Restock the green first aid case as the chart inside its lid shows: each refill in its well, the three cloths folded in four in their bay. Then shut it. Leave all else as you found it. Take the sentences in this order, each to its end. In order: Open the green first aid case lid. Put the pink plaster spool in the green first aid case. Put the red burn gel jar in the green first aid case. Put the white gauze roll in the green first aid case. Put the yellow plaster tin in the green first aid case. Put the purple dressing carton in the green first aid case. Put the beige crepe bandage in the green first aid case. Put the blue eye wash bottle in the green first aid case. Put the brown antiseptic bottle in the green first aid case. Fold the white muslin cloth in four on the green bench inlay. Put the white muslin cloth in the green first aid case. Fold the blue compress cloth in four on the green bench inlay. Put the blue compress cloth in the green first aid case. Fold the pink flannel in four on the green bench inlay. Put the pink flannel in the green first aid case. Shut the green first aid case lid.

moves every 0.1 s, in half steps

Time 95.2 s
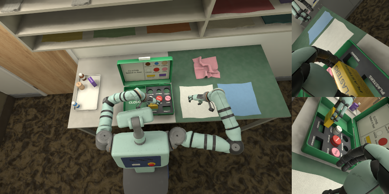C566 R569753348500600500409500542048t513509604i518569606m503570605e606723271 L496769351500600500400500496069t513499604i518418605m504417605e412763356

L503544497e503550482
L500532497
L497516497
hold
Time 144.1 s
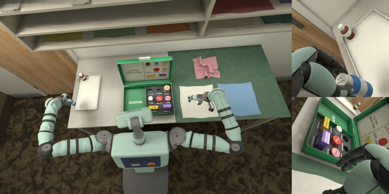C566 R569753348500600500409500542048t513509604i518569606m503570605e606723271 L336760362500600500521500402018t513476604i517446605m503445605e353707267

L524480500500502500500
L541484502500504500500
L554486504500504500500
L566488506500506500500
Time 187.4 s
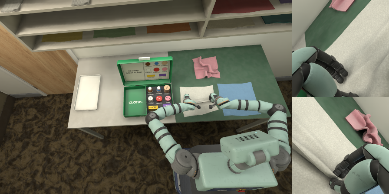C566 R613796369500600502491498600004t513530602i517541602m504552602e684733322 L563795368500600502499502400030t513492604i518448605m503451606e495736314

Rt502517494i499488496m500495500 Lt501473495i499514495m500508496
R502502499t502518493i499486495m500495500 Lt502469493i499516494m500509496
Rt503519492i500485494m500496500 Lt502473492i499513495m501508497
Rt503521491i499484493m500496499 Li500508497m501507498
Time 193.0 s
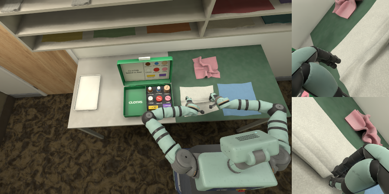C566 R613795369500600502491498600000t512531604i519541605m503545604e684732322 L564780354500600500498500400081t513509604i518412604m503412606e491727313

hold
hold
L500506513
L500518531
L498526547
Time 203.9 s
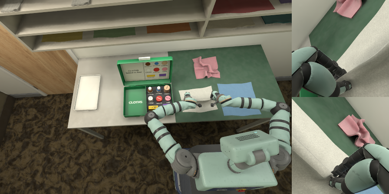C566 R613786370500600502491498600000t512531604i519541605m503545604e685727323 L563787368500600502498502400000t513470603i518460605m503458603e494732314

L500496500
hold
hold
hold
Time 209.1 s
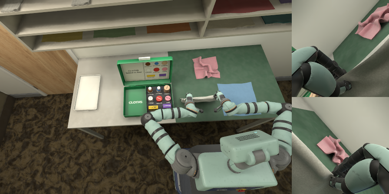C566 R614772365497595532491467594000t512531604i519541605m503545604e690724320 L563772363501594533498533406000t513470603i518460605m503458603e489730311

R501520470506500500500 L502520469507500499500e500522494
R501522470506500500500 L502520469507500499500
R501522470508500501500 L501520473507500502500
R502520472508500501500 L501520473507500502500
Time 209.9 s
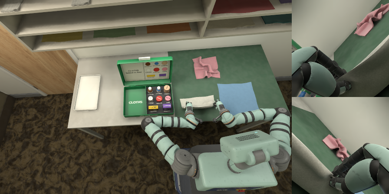C566 R614782354496591542492458590000t512531604i519541605m503545604e691737318 L563783352501591542498542409000t512470603i518460605m503458603e488742307

R501524473506500500500e496524495 L502522475506498500500
R502522475506500500500e496526493 L501524473504500499500
R500524476e498528491 L500524476504500499500
R500524476503500500500t504526488e495526491 L500524476
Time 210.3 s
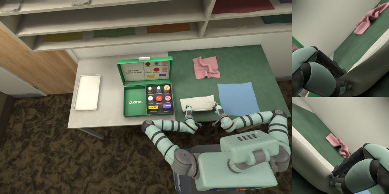C566 R614788348496589545492455589000t512531604i519541605m503545604e690743316 L564788347501589546499546411000t512470603i518460605m503458603e489748305

R500524476503500500500e496524493 L500524476503500500500
R501518480503500500500e496518493 L501518480
R501512486 L501512486
R501504492 L501506492
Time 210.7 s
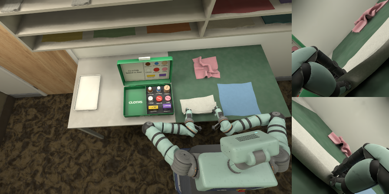C566 R614792345496588546492453588000t512531604i519541605m503545604e690747314 L564792343501589547499547412000t512470603i518460605m503458603e489752303

hold
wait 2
Rt503524489i497482491m501494497 Lt503479491i497517491
Rt502515495i498491496m501497499 Lt502486496i499508496m500499501
Rt501505499i499502499m501501500 Lt501495500i499497500m500496502
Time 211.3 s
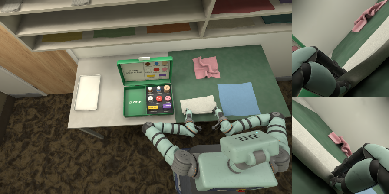C566 R614792345496589546492454588000t512531604i518541605m503545605e690748314 L564793343501589546499546411000t513469603i519459605m503457603e489752302

Rt501501500i500508501m500502501 Lt500499501i499493500m500495502
Rt501498501i500509500m500505501 Lt500502501i499491500m500494502
Lt500503501i499492499m500495501
Rt500495500i500505499m500505500 L500496497t500505500i500493500m500495500
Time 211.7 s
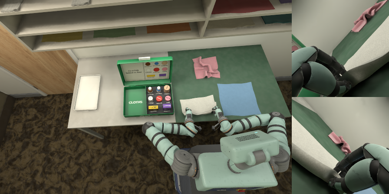C566 R614792345496589546492454588008t513530605i518550605m503550606e690748314 L564793343501589546499546411007t513470605i518450605m503451605e489752302

Ri500502500m500503500 Li500497500m500497500
Rt500496500i500503500m500504500 Lt500505500i500497501m500496500
R500496497t500497500 L500496497t500503500
R500496497497500500500t500495500i500504500m500504500 L500494497498500501500t500504500i500496500m500496500
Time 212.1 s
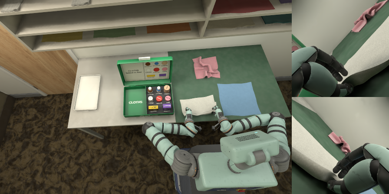C566 R614792345496589546492454588015t513526605i518553605m503554606e690748314 L564792343501589546499546411015t512475604i518446605m503446605e489752302

R500496497 L500494497497500500500t500503500i500497500m500497500
R500494497t500496500i500504500m500504500 L500496497497500500500t500505500i500495500m500495500
R499494496497500500500t500497500i500504500m500503500 L500496497i500497500
R499494496t500496500i500505500m500504500 L502494496497500500500t500505500i500496500m500495500
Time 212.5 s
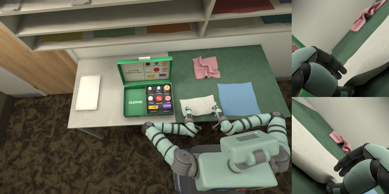C566 R614792344496590544492456589024t513521604i518558605m503558606e690747314 L564792343501590544499544410025t512479604i518442605m503442605e489752302

R500492494497500500500t500496500m500504500 L500492494i500497500
R501486492494500500500t500496500i500504500m500504500 L501484492496502501500t500505500i500496500m500496500e498486507
R501476486492498499500t500496500i500503500m500504500 L501476486493504501500i500497500e497480508
R501468486492496499500t500495500i500504500m500504500 L500468484490504501500t500505500i500495500m500496500e492478507
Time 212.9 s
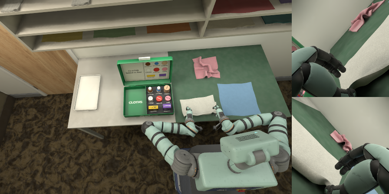C566 R614788342496592539491460591033t512517604i518562605m503563606e691746314 L564789340501592540497540408034t512484604i518438605m503437605e488750303

R501464486492494499500i500504500m500504500 L500464484490504501500e492476507
R500464487490494498500t500496500i500504500m500504500 L501464489490506501500t501504500i500495500m500496500
R500468494490494498500t500496500i500504500m500504500 L500468494490508501500t501504500m500496500
R500472500490492498500t500496500i500504500m500504500 L500472500490508501500t500504500i500496500m500496500
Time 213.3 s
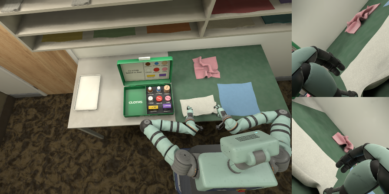C566 R614782340495594532486467593043t512512604i518567605m503568606e693739315 L564782338503594533492533406043t513488604i518433605m503433605e486744305

R500472503490488498500t500496500i500504500m500503500e512452505 L501472502491510502500t500504500i500497500m500496500
R500472503493486498500t500496500i500504500m500503500e514450504 L501472502491512502500t500504500i500496500m500496500
R500472506493486498500t500496500i500504500m500504500 L501472502493514501500t500504500i500496500m500496500
R501474510492484497500t501496500i500504500m500504500 L500472503493518501500t500504500i500496500m500496500
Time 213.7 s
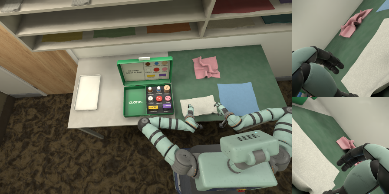C566 R614776342494596526475473593052t512508604i518572605m503572606e696729316 L564776339504596527482527405052t513493604i518428605m503428605e484735305

R500474513492480497500t501495500i500504500m500504500 L500474506491520502500t500504500i500496500m500496500
R497474515492478497500i500504500m500504500 L499474508491522505500t500504500i500496500m500496500
R499474517492476497500t500495500i500504500m500504500 L501474510491524505500t500504500i500496500m500496500
R499474520492474497500t500496500i500504500m500504500 L502474511491526502500t500504500i500496500m500496500
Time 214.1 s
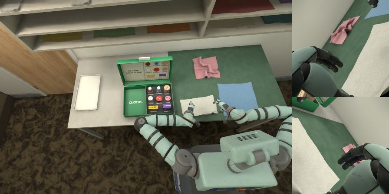C566 R614771345493598519458480589062t513502605i518577605m503576606e700720314 L564771341505598519464519409061t513497604i518423605m503423605e480726304

R498474523492472497500t500496500i500503500m500504500 L500474513491528502500t500504500i500496500m500496500e487458488
R499476527492470497500t500496500i500504500m500504500 L499476514493530504500t500505500i500496500m500496500e491460489
R499476530493468495500t500496500i500504500m500504500 L500476518493530504500t500504500i500497500m500496500
R498476531493468495500t500495500i500504500m500505500 L500476521491532502500t500504500i500496500m500496500
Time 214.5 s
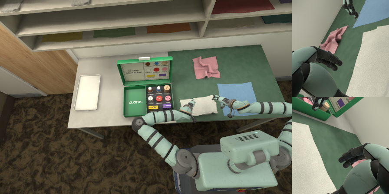C566 R613766352493599511438487577072t513497605i518582605m503581606e702713312 L564766345506599511444513418071t513503604i518419605m503418605e477717301

R496476535490466495500t500496500i500503500 L501478523491536505500t500504500m500496500
R497480534493468495500t500496500i500503500m500504500 L500480521493532504500t500504500i500497500m500496500
R499484527496474498500 L502482517496524501500i500498500
R499488517499484498500 L501488510498516501500
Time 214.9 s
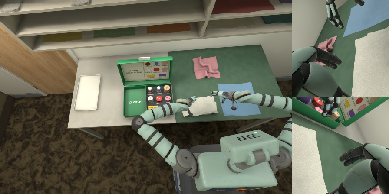C566 R613763359494600504422493563080t513493604i518586605m503585606e700708313 L564763350506600505427508432080t512507604i518414605m503414605e478712301

hold
R500496497500498500500 L500496497
L500496497500500500500
hold
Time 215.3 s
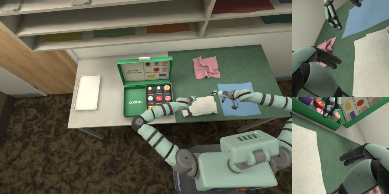C566 R613763359494600504421493561080t513493604i518586605m503586606e700707313 L564762350505600505426507433080t512507604i518414605m503414605e478712302

hold
R497506497500492497500 L502506499498508501500
R495514494500482497500i500501500m500501500 L503516497500518503500t500501500i500499500
R492522491499474498500 L506524498500526503500
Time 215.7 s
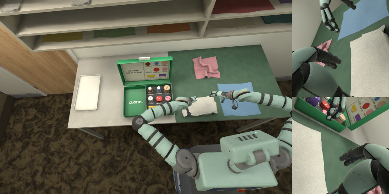C566 R612765358495600503416494554081t513493604i518586605m503586606e699709314 L565765350504600504420506440081t512508604i518414605m503414605e478713302

R491528489497468497500t500499500i500501500 L507528499500532503500m500499500
R491530492499466496500 L507530499498534504500
R489530491500468497500t500499500i500501500m500501500 L507530499497534503500t500501500i500499500m500498500
R491528489500470497500t500499500 L506528498498530501500
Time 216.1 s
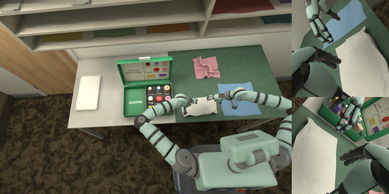C566 R610773357497600502405497531081t513492604i518587605m503587606e697714316 L566773350503600501407503463081t512509604i518413605m503413605e480718305

R492528491499470498500m500502500 L506528498500528503500
R492528491499474498500 L506526498500526503500
R493526492500478497500t500499500i500502500 L504526499500524503500t500501500i500498500m500499500
R493526495500480497500 L504526499500520503500
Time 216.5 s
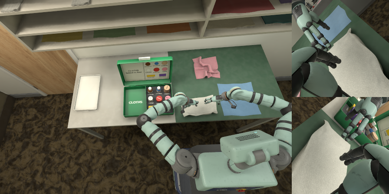C566 R608779355499600501401499512081t513491604i518587605m503588606e694720318 L567779350501600500402501482081t512509604i518413605m503412605e483723307

R493526495500482497500t500499499i500502499m500501499 L505526496500518503500m500499500
R496524495499484498500t500499500 L503524497500514503500
R496522495499488498500e485514507 L503522497500512500500
R499522496502492499500 L503522497500508500500t501501500i500499500m500499500
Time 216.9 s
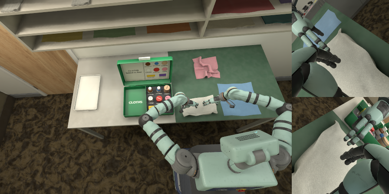C566 R607785355500600500400500501081t513490603i518589604m503589605e691724320 L568785350501600500400501492081t512510603i518412604m503411605e486728309

R499522496500494500500 L503524497500506500500
R497524497500496500500 L502524499
R499524498 L502524499501502502500
R499524498500498500500 L502522499501502502500
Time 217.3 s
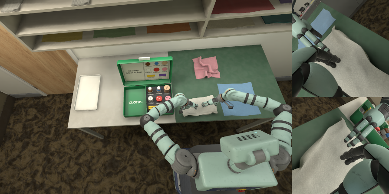C566 R607791355500600500400500498081t513490603i518589604m503589605e690728320 L568792350500600500400500495081t513511603i518411604m503411606e487732309

R499520498 L502520499500502500500
R500514497500498500500 L500516497500502500500
R499510496 L502510496
R499504496 L502504496
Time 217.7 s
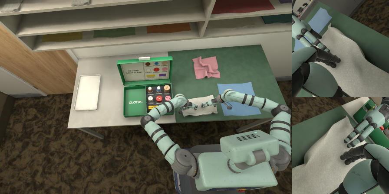C566 R607795355500600499400500497081t513490603i518589604m503589605e689731320 L569795350500600500400500496081t513511603i518411604m503411605e488734309

R499500496
R500498494 L500498494m501500500
R501498489 L501498492
R501498486 L499498490m501500500
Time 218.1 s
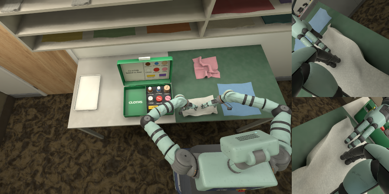C566 R607795353500600499400500497081t513490603i518589604m503589605e689731320 L569795349500600500400500496081t513511603i518411604m503410605e488734309

R501498483m501500501 L500498487
R500498482 L501498486
R501498483m501500501 L501498486e498496501
R501498483 L501498486e498496501
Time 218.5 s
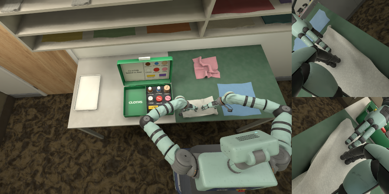C566 R607795350500600500400500497081t513490603i518589604m503591605e691731319 L569795346500600500400500496081t513511603i518411604m503410605e487734309

R502498487 L499498490
L500498494
R499498496m501499500
Lm501501500
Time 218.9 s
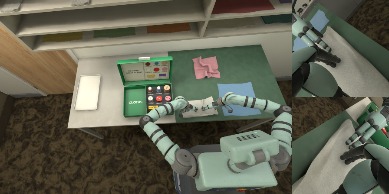C566 R607795349500600500400500497081t513490603i518589604m503590605e692731319 L569795346500600500400500496081t513511603i518411604m503410605e486733308

Rm501498500
hold
hold
hold
hold
Lm500501500
hold
hold
hold
hold
hold
Lm500501501
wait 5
Rm500499501
hold
Lm499501500
hold
R500498497m500499500 L500498497
R502498493 L500498494
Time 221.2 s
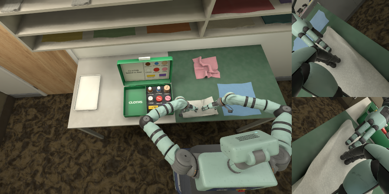C566 R607795349500600499400500497081t513490603i518589604m503590606e692731319 L569795345500600500400500496081t513511603i518411604m503410605e486733308

R501498489 L499498493
R500498484 L499498490m501500500
R501498483 L501498489
R501498483 L502498487
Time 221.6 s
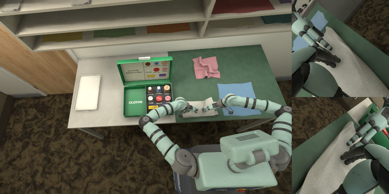C566 R607795346500600500400500497081t513490603i518589604m503589606e693730318 L569795344500600500400500496081t513511603i518411604m503410605e486733308

R500498482 L502498487
R500498482 L501498489m501501500
R500498482 L499498490
R501498483 L500498487
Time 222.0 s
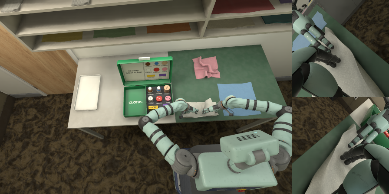C566 R607795342500600500400500497081t513490603i518589604m503589606e694730317 L569795341500600500400500496081t513511603i518411604m504410605e485733307

R501498483m501500499 L500498487
R500500482 L501498489
R501500483 L501498489
R501498486 L501498492
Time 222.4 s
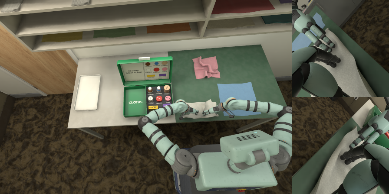C566 R607795339500600500400500497081t512489603i518589604m504590604e695730317 L569795339500600500400500496081t513511603i518411604m504411605e484733306

R501498492e497494503 L500498494
Rm500500501
hold
hold
R500492497 L500492497m500500501
